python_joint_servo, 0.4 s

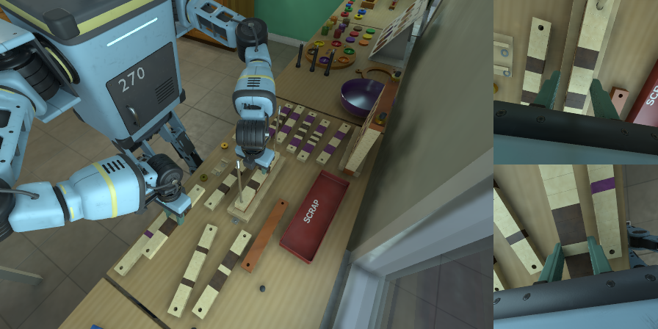R joints 100 48 -120 119 70 -75 -13, 354 -270 69, -1 -21 -98, -100 0 1, 35. L joints 95 -1 -105 65 86 -84 -23, 494 3 107, -1 20 -98, 100 0 -1, 46. Torso joints 501. Base. Camera 700 -384 733, -31 49 -81, 86 51 -2
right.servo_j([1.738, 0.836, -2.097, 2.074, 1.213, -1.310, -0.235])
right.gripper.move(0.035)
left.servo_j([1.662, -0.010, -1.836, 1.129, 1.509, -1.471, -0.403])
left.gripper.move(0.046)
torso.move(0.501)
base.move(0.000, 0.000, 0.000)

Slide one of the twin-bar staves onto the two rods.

right.servo_j([1.910, 0.771, -1.988, 2.080, 1.451, -1.447, -0.258])
right.gripper.move(0.000)
left.servo_j([1.725, 0.253, -1.886, 1.600, 1.478, -1.452, -0.198])
